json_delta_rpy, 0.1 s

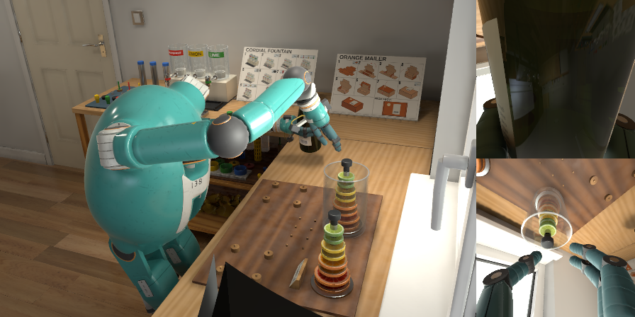R 524 99 302, 35 33 -88, -65 76 2, 42, tips 0 -30 145, 12 29 146, -12 29 147. L 390 547 165, 100 8 5, -9 96 25, 45, tips 0 36 144, 12 -26 143, -12 -25 143. Base. Camera 743 -1146 880, -34 83 -44, 93 35 -6

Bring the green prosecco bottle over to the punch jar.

{"right": {"position": {"x": -8.6, "y": -0.9, "z": 7.0}, "rotation": {"roll": 1.4, "pitch": -0.9, "yaw": 3.6}}, "left": {"position": {"x": 9.7, "y": -19.5, "z": 3.7}, "rotation": {"roll": 3.4, "pitch": 0.2, "yaw": -2.0}, "grip": 0.24}}
